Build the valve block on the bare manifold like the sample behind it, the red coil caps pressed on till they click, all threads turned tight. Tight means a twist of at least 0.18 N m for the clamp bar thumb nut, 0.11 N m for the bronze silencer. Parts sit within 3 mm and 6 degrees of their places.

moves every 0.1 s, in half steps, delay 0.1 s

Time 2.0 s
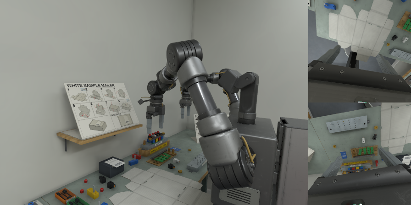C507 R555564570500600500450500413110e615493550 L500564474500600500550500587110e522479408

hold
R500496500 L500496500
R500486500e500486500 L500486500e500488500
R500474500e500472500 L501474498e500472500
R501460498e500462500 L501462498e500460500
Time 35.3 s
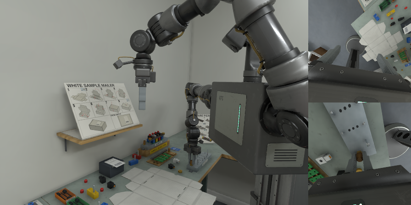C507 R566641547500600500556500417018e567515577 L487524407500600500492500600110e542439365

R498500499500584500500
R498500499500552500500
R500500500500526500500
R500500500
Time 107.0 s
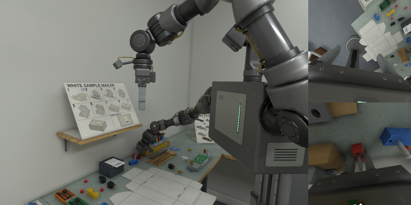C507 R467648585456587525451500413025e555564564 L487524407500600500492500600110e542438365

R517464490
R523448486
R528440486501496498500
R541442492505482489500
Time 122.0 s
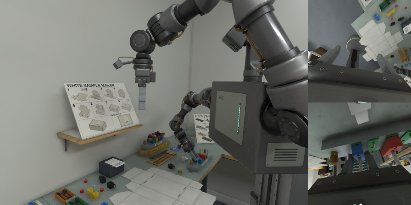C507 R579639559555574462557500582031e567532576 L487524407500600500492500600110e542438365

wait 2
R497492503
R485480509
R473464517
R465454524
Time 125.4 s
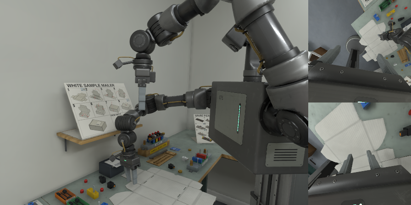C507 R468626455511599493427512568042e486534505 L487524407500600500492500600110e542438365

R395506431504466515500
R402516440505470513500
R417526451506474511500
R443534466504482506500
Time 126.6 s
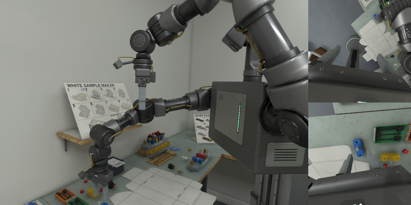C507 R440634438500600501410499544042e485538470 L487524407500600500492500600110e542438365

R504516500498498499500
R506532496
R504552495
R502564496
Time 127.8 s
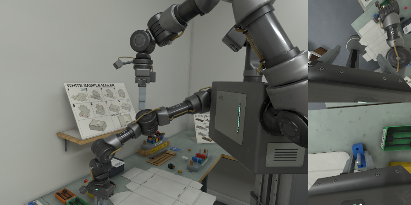C507 R441649438501600500410501543025e490550461 L487524407500600500492500600110e542438365

hold
R500496500
R502476501
R506450507500502500500
R520424520500506500500
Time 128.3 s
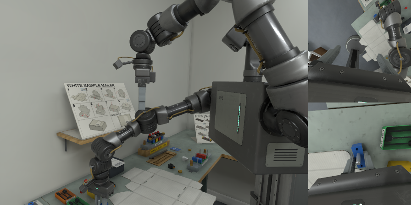C507 R441645438500600500410500544025e487546466 L487524407500600500492500600110e542438365

R535410535498512499500
R555412554498518499500
R572428570499522497500
R583446580501526498500e510466628
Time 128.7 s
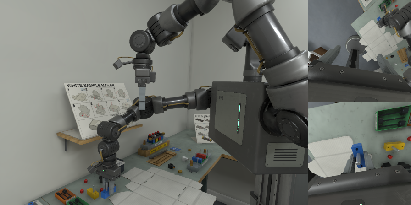C507 R452628448500600499416500554025e484534493 L487524407500600500492500600110e542438365

R588458584501528498500e519464622
R591470587501530498500e527462614
R594478591501530498500e534474608
R595484592499530497500e542488605
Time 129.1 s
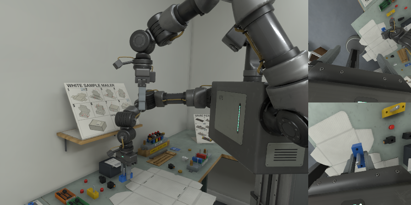C507 R470621466499600500428499570025e490527518 L487524407500600500492500600110e542438365

R596490590499530497500
R595494592502532496500
R595496592502532496500
R594498589501530498500
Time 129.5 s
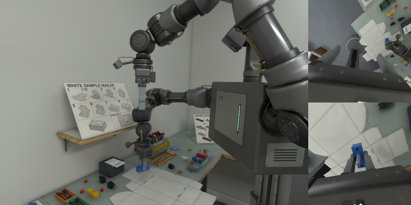C507 R490619484500600500445500584025e501527539 L487524407500600500492500600110e542439365

R594500589501530498500
R594500591501530498500
R592500590501530498500
R593500588500530500500
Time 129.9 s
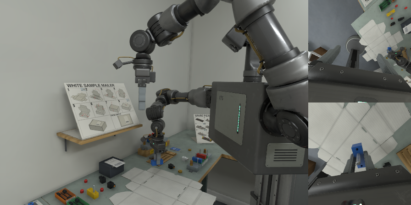C507 R509619503500600500465500594025e521527558 L487524407500600500492500600110e542439365

R593500588500528500500
R593500588501528498500
R593500588501530498500
R593498588500530500500
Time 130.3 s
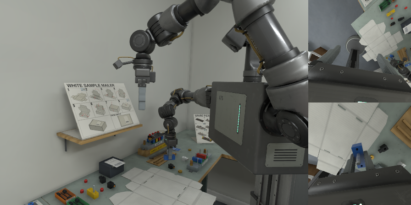C507 R529619522500600500486500599025e550526573 L487524407500600500492500600110e542439365

R593498588500530500500
R593498588500530500500
R590500589500530500500
R592500590503530499500e669472482
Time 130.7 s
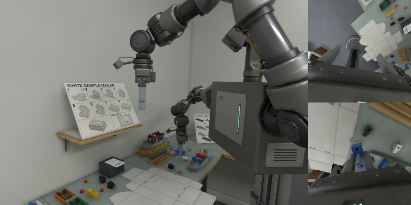C507 R548619540500600499507501600025e587520577 L487524407500600500492500600110e542439365

R593498588502530501500e655478469
R591498587500530500500e642478459
R593498588500530500500e623480453
R593500588502530501500e604482451
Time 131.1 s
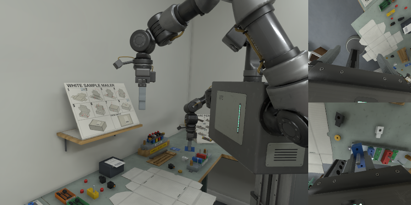C507 R567619559500600499529501596025e617515569 L487524407500600500492500600110e542438365

R590500589503530499500e585486454
R592500590501530498500
R589502587500528500500
R580514578502524501500
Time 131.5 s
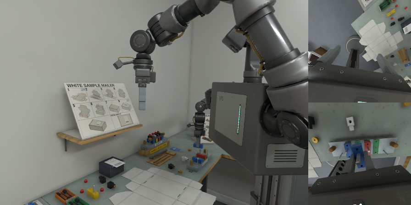C507 R587620577500600499549501587025e632513560 L487524407500600500492500600110e543439365

R564532563503520499500
R539554536501514498500e504540502
R513568514e494556508
R499564502
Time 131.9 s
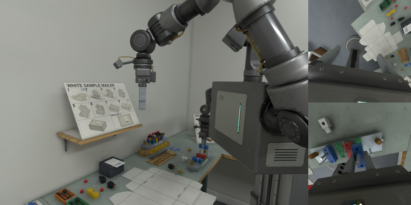C507 R596630586500600499558500582025e633520559 L487524407500600500492500600110e542438365

R498546499
R501520498
hold
hold
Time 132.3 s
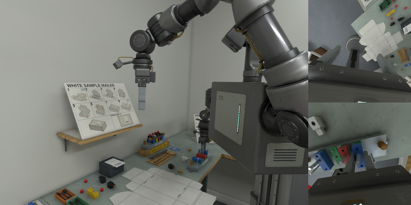C507 R596636586501600500557500582025e632524560 L487524407500600500492500600110e542439365

hold
hold
R500500500
R501502498501500503500
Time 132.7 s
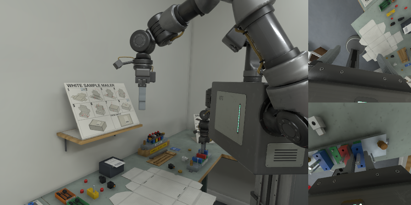C507 R596636586501600500557500582025e632524560 L487524407500600500492500600110e542439365

R500504496
R500506496
R501508498
R500510500
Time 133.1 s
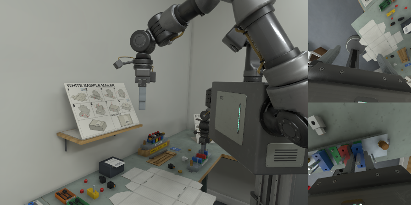C507 R596638585499600500557500582025e633525559 L487524407500600500492500600110e542439365

R500510500
R500510500
R500510500
R500510500
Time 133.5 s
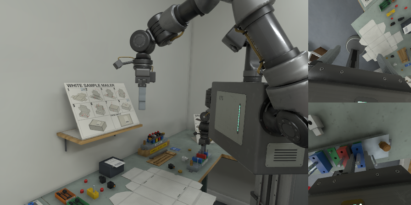C507 R596640586500600500557500582025e632527560 L487524407500600500492500600110e542439365

R498506499
R498502499
R500498500
hold
hold
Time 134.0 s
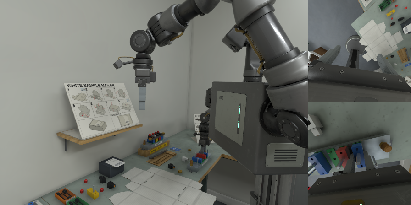C507 R596641586500600500557500582025e632528560 L487524407500600500492500600110e542439365

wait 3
R500500500500500500510
R498500499500500500506
hold
hold
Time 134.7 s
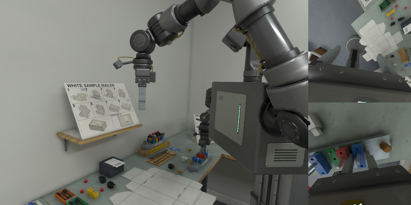C507 R596641586499600500557500582035e632528560 L487524407500600500492500600110e542439365

hold
hold
R503492499
R503476499
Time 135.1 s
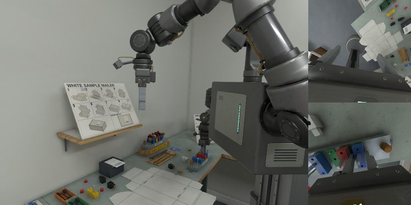C507 R596640586500600500557500582031e632527560 L487524407500600500492500600110e542439365

R500456500
R501432498
R498422495e516444489
R489434491e513458490 Le500500500
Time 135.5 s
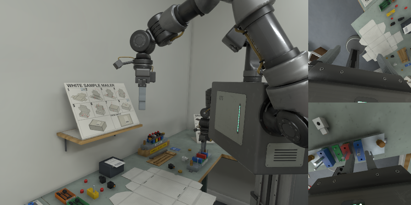C507 R596628585500600500557500582031e634517559 L487524407500600500492500600110e542438365

R470454478501500503511
R444478458502500505500
R421492442504500506500
R408502432504500506500
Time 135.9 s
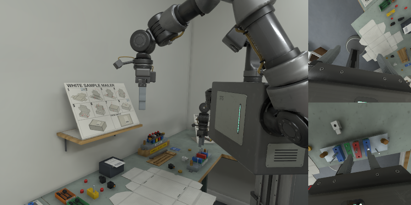C507 R585622578497600502557500582042e633515559 L487524407500600500492500600110e542439365

R402504425504502506500e456530531
R400506424506502507500
R399506426505502509500
R401506427503500508500
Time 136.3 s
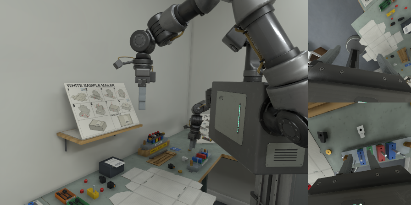C507 R565623562492599506558500581042e621520567 L487524407500600500492500600110e542439365

R400506424504500506500e383526548
R400504424506502507500 Le500502500
R399504426505502509500
R401504427506502507500e314502526
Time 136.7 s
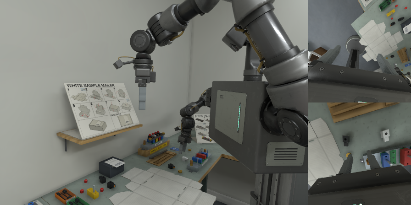C507 R543624547487599510559500581042e593525576 L487524407500600500492500600110e542439365

R402504425506500507500e297500506
R403506423504500506500e301508481
R401506422503502508500e311516459
R400504424503502508500
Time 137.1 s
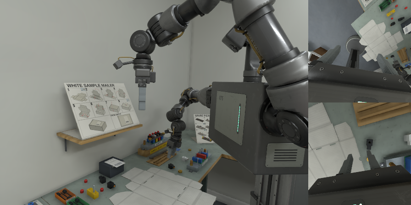C507 R523625532482597514559499580042e552527574 L487524407500600500492500600110e542439365

R400504424506502507500
R402504425506502507500
R402504425506502507500
R402504425506500507500e379496402
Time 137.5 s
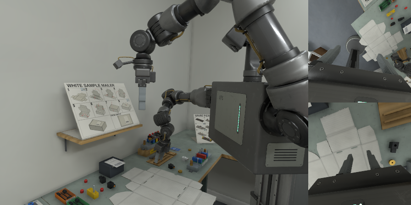C507 R502626516477596518561499580042e520529557 L487524407500600500492500600110e542439365

R400504424505500509500e392490397
R401504427505502509500
R404504426506502507500
R404502426506500507500
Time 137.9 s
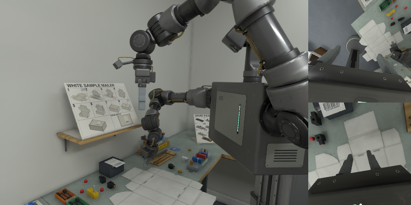C507 R481627501473594522561499579042e500528536 L487524407500600500492500600110e542439365

R402504425505500509500
R401504427505500509500
R402504425505500509500e460506402
R404504426505502509500
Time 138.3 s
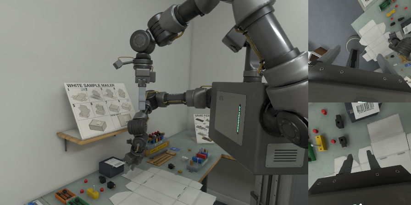C507 R460628485468591526562499579042e489530516 L487524407500600500492500600110e542439365

R400504424505500509500
R401504427504500506500
R404504430503500508500
R411508433505500509500
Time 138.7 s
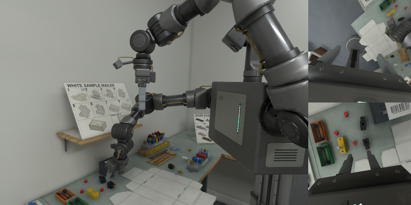C507 R439629470464589529562500578042e484533495 L487524407500600500492500600110e542439365

R427514447506500507500
R452520464502500505500
R476522485
R490514498
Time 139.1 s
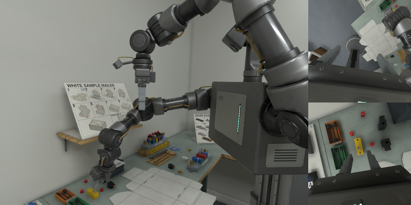C507 R428633461461587531562500578042e484538481 L487524407500600500492500600110e542439365

hold
hold
hold
R498508506502500501500
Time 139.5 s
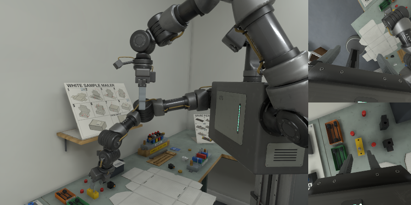C507 R428634462461587531562501578042e484539481 L487524407500600500492500600110e542439365

R493518512
R487534516
R479542517
R479548517
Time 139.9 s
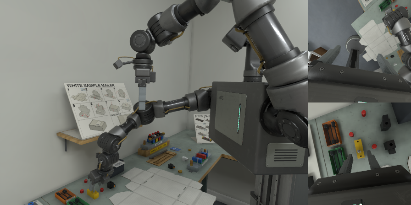C507 R425640465461586532562500578042e486544479 L487524407500600500492500600110e542439365

R478544515
R484534513
R490522509
R496510505
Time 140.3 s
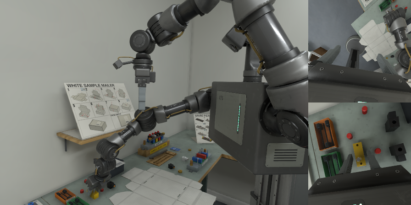C507 R421647467461586531562500578042e488550475 L487524407500600500492500600110e542439365

R499504502500500500477
hold
hold
hold
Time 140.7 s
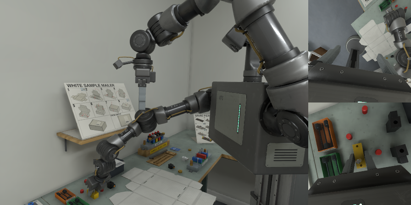C507 R421648467461586531562500578025e488551475 L487524407500600500492500600110e542439365

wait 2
R501496498
R507484494
R514468489
R526442481
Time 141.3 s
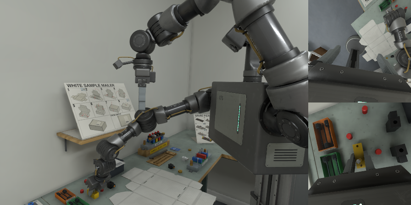C507 R422646467461586531562500578025e487548477 L487524407500600500492500600110e542439365

R535422474
R535418476
R532424481498502499500
R536428503494512499500
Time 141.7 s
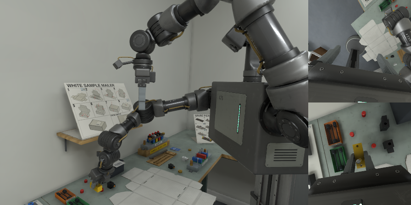C507 R429631462460586531562500578025e484537483 L487524407500600500492500600110e542439365

R547432527487522501500e494436563
R568446554477536499500e500426581
R592462570470548498500e509428600
R604478578468556497500e518446608
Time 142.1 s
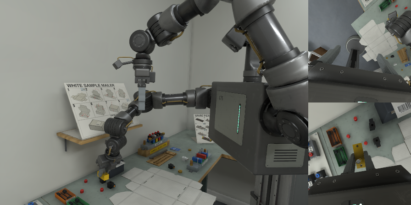C507 R440619468465590527576510564025e484523500 L486524407500600500492500600110e542439365

R607490579469558495500e528476617
R606498578472560494500e538498619
R606502578473560493500e550506622
R606502578475560491500e557504616
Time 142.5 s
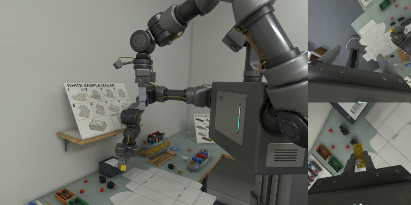C507 R462617484477595519595518525025e492520524 L487524407500600500492500600110e542439365

R607502579475562491500e567502616
R607500579478562490500
R606500578481562489500
R607500579481564488500
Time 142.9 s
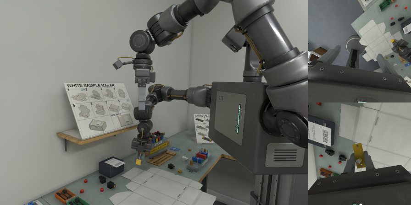C507 R484617500488599510597514480025e509521548 L487524407500600500492500600110e542439365

R606502577482562486500
R604500576486562483500
R604500576488562482500
R606500577491562481500
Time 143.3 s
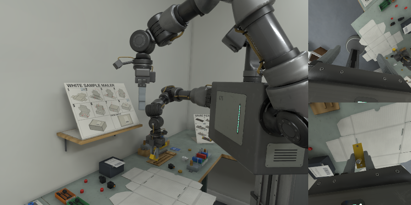C507 R506617517501600501579499438025e533523566 L487524407500600500492500600110e542439365

R606498577493560482500
R604498576495560481500
R604498576496560479500
R604498578497560477500
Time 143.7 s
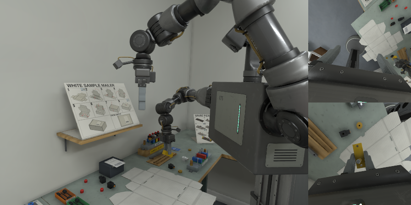C507 R528617532513599492544487411025e562524576 L487524407500600500492500600110e542439365

R603498575500560476500
R603500575502560475500e597482503 Le499500502
R604498576503558473500e577462498 Le499500502
R606498578506558472500e554448495 Le499500502
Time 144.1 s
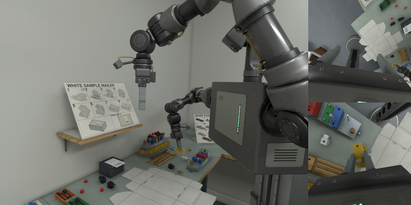C507 R550617548525595483498483402025e584520577 L487524407500600500492500600110e542439365

R602500577506556470500e528442495
R600508576509554469500e511458496
R592520570510550472500
R572536555510538478500
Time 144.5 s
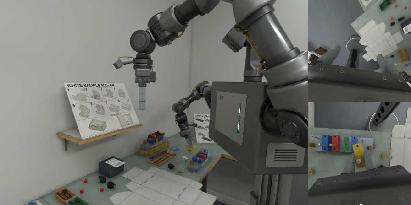C507 R571618564536590475457492410025e588512576 L487524407500600500492500600110e542439365

R550548535507524483500
R535556511504512491500
R527556492
R520546485
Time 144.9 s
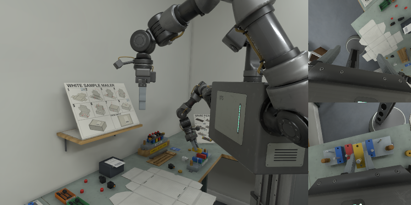C507 R582629570541587471442500418025e583516577 L487524407500600500492500600110e542439365

R515534485
R510518491
hold
R500498500
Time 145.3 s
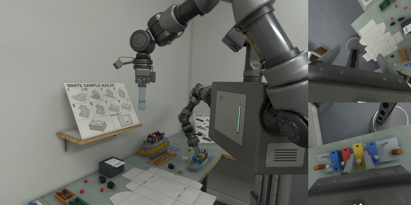C507 R585635568541587472442500418025e581518577 L487524407500600500492500600110e542439365

hold
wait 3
R500500500
R500502500
R500506500
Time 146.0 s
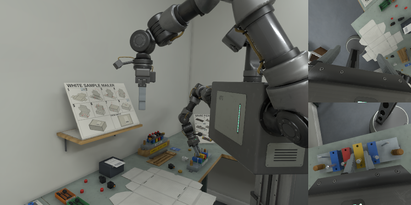C507 R585635568541587472442500418025e580518577 L487524407500600500492500600110e542439365

R500508500
R500510500
R500510500
R501510498
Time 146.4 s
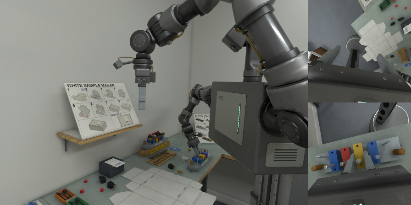C507 R585637568541587472442500418025e579519577 L487524407500600500492500600110e542439365

R501508498
R500508500
R498508499
R498506499
